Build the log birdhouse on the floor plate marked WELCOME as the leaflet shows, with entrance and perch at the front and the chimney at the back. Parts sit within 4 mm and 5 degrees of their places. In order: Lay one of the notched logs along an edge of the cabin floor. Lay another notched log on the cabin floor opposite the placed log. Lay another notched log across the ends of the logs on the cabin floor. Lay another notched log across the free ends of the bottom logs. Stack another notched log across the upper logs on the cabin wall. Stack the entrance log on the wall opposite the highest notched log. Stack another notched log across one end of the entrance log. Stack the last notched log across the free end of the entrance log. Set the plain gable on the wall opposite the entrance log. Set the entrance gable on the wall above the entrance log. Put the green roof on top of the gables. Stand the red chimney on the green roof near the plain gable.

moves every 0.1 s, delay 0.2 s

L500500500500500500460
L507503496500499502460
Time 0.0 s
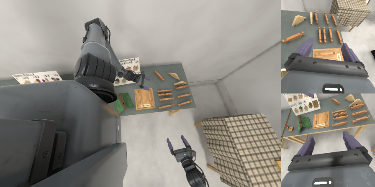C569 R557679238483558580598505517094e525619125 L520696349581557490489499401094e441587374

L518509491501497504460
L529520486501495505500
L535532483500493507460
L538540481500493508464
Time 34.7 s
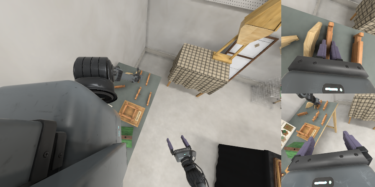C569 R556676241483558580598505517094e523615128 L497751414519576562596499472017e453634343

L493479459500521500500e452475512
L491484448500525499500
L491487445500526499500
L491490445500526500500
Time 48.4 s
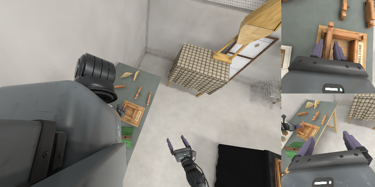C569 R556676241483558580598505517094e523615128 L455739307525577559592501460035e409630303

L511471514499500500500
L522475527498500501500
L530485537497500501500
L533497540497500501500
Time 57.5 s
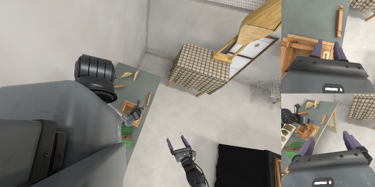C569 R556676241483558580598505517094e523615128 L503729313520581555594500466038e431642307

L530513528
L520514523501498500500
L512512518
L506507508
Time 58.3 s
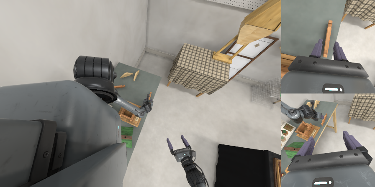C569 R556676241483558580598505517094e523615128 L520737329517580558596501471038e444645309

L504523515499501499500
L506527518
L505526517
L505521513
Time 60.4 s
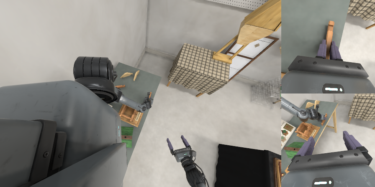C569 R556676241483558580598505517094e523615128 L523752339518580557596499471017e452647309

L489463492501509500500
L482457484501516500500e453484523
L475461477500522500500
L470468472500525500500
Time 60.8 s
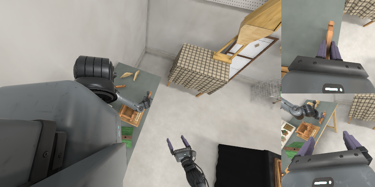C569 R556676241483558580598505517094e523615128 L518737335526580554591500458017e437642316

L469476470500527500500
L468483468500528500500
L468487468500528499500
L468490469500528499500
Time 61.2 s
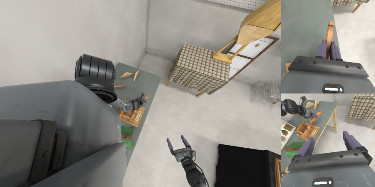C569 R556676241483558580598505517094e523615128 L505725322544580540567500426017e420630330

L467494469500528500500
L467496468500527500500
L467498468500527500500
L466500468500527500500
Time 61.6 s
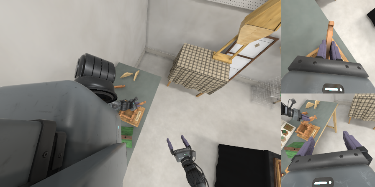C569 R556676241483558580598505517094e523615128 L492722310556580522536500407017e415621338

L466502469500527500500
L465504469500527500500
L466506470500526500500
L469509472499524501500
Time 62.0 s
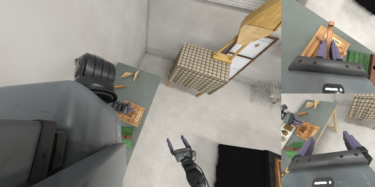C569 R556676241483558580598505517094e523615128 L475723295560580495490501400017e414614347

L477512478499519501500
L484513486500513500500
L492508492500506500500
hold
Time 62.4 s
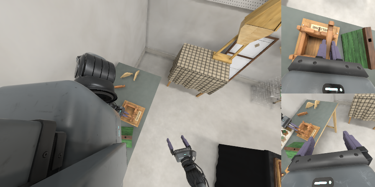C569 R556676241483558580598505517094e523615128 L464728285556580477462500407017e416614348

L500500500500500500500
hold
hold
L500502500
L501504500
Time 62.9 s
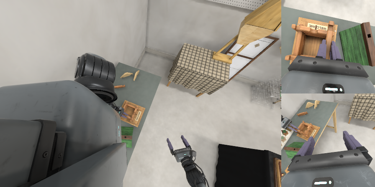C569 R556676241483558580598505517094e523615128 L464728284555580476461500408017e416615347

L501505500
L501505500501501500500
L500505500
L500506500
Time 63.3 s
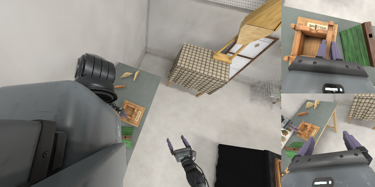C569 R556676241483558580598505517094e523615128 L464730284555580477461501408017e416616346

L500506500
L500505500
L500505500
L500506500
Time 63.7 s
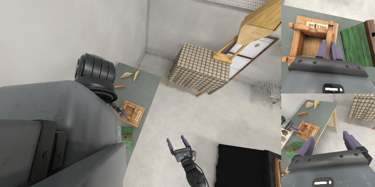C569 R556676241483558580598505517094e523615128 L464733284555580477460501408017e417617345

L500506500
L500504500
L500502500
hold
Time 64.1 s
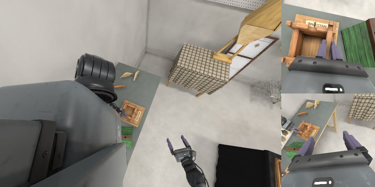C569 R556676241483558580598505517094e523615128 L464735284555580477460501408017e417618344

hold
L500500500500500500518
hold
hold
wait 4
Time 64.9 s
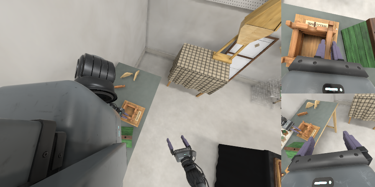C569 R556676241483558580598505517094e523615128 L464735284555580477460501408029e417619344

hold
L500484500500500500503
L499470504500499501500
L491470523502496505500
L485479543503493508500
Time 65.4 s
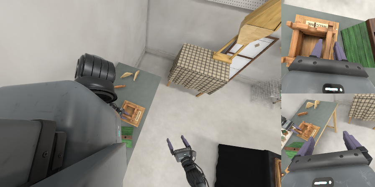C569 R556676240483558580598505517094e523615128 L464732284555580477460501408038e417617345

L481490555503491510500
L480499558503490511500
L479504558503490511500
L479507559503490511500
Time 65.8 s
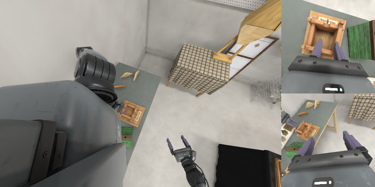C569 R556676241483558580598505517094e523615128 L457723303546587486471500404038e419601360

L479509559503490512500e512480516
L478510557502490512500e512482514
L478511557502490512500
L479512557501490512500
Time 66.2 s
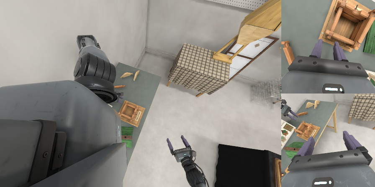C569 R556676241483558580598505517094e523615128 L448726329532595495486500401038e425592368

L479513557500490512500
L478514555500490512500
L480515553500491511500
L481515548500492510500
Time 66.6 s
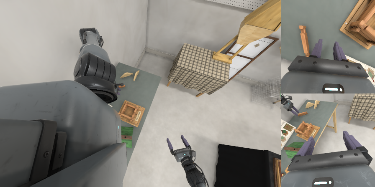C569 R556676241483558580598505517094e523615128 L438732354515599500501500400038e431589372

L485514537500493508500
L490512525499495506500
L495507512
L499502504500499501500
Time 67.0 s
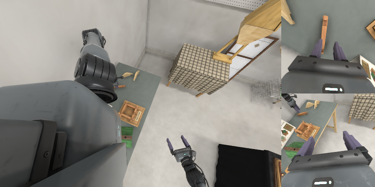C569 R556676241483558580598505517094e523615128 L432738372503600501512500401038e432592371

hold
hold
L501518501501501500500
L501536501
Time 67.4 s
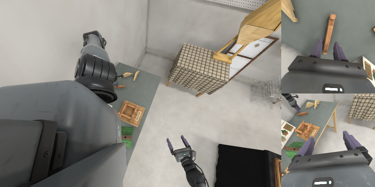C569 R556676241483558580598505517094e523615128 L430740375500600500514500401038e432594371

L500538497
L500528499
L500514501
L500505500
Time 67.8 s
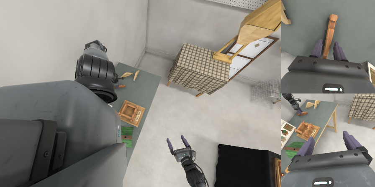C569 R556676240483558580598505517094e523615128 L431753375500600500514500401038e431609362

hold
hold
L500499500500500500462
hold
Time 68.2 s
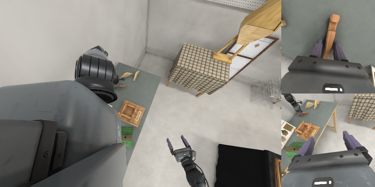C569 R556676241483558580598505517094e523615128 L431755375500600501513501401038e431611361

hold
hold
hold
hold
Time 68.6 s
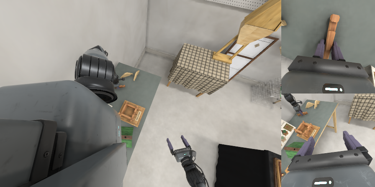C569 R556676241483558580598505517094e523615128 L431755375500600501513501401019e431610361

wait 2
L502489497500501500500
L506478491500503500500
L513472481500505500500
L522472469500508500500
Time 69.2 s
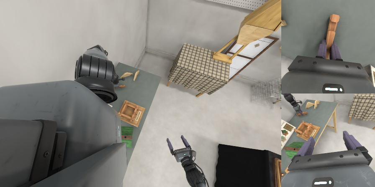C569 R556676240483558580598505517094e523615128 L432752374500600501512501401017e431605365

L528474460500510500500
L530478457499510500500
L529481455499511500500
L530484455499511500500
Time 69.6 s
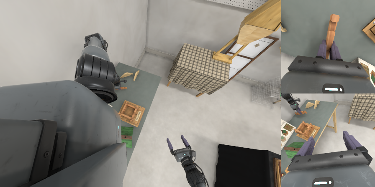C569 R556676241483558580598505517094e523615128 L441740360500600501500501400017e435595371

L531486455500511500500
L532487454500511500500
L532489453499511500500e499514494
L532491455499511500500
